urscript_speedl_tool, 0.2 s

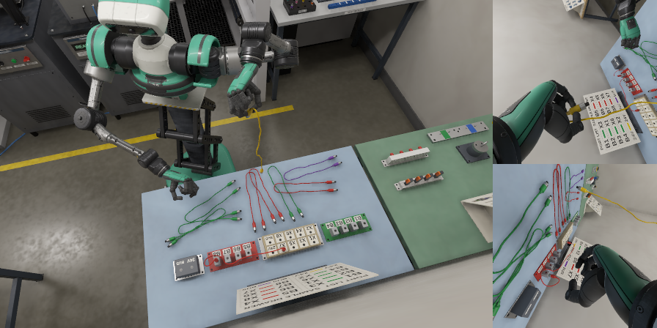R -269 995 371, 20 50 -84, 97 0 23, 14, tips 17 26 106, 17 67 108, 6 43 74, -10 40 66, -21 39 59. L -5 603 480, 39 69 -61, 85 0 53, 3, tips 19 -33 107, 18 -58 108, 7 -45 62, -10 -43 56, -22 -41 51. Base. Camera 2021, -3 88 47, 100 3 0

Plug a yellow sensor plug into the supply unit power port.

speedl(in_tool([0.000, 0.000, 0.000, 0.00, 0.00, 0.00]), a=5) # right
rq_move(218) # right
set_thumb([0.000, 0.000, 0.000]) # right
set_index([0.000, 0.000, 0.000]) # right
set_middle([0.000, 0.000, 0.000]) # right
set_ring([0.000, 0.000, 0.000]) # right
set_little([0.000, 0.000, 0.000]) # right
speedl(in_tool([0.000, 0.000, 0.000, 0.00, 0.00, 0.00]), a=5) # left
rq_move(255) # left
set_thumb([0.000, 0.000, 0.000]) # left
set_index([0.000, 0.000, 0.000]) # left
set_middle([0.000, 0.000, 0.000]) # left
set_ring([0.000, 0.000, 0.000]) # left
set_little([0.000, 0.000, 0.000]) # left
set_base([0.000, 0.000, 0.00])
